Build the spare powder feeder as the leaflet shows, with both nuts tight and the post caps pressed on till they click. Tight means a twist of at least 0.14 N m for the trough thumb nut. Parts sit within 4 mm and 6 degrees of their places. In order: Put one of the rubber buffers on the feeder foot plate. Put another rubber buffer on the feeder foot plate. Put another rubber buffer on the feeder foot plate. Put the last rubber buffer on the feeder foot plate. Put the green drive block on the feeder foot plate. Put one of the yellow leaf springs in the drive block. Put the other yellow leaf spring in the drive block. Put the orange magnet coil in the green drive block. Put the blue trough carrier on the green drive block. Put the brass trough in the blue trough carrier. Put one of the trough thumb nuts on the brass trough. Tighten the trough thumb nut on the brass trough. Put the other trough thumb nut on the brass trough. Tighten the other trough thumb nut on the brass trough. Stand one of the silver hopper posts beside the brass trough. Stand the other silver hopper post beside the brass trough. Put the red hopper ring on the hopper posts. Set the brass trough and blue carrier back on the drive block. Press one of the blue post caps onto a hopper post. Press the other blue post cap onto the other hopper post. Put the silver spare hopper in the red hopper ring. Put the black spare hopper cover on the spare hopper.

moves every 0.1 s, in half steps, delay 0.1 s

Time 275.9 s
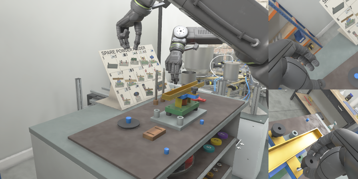C516 R545553485499600494464494407019t512525604i519556605m504555605r492536547l482535542e624511501 L498515438500600500575500434024t513479605i520442605m505442605r492466556l482467550e509473346

R499508498
R501510498
R499512496
R498514494
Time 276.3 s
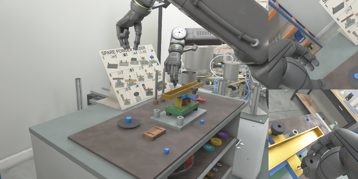C516 R544555485500600494464494407019t512525604i519556605m504555605r492536547l482535542e623512501 L498515438500600500575500434024t513479605i520442605m505442605r492466556l482467550e509473346

R498512494e491502498
R499510496e493496498
R501508498e491496498
R502508499e496504499
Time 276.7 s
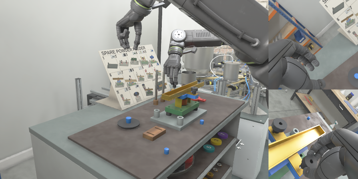C516 R544557484500600494464494407019t512525604i519556605m504555605r492536547l482535542e622511501 L498515438500600500575500434024t513479605i520442605m505442605r492466556l482467550e509473346

hold
R502502499
hold
hold
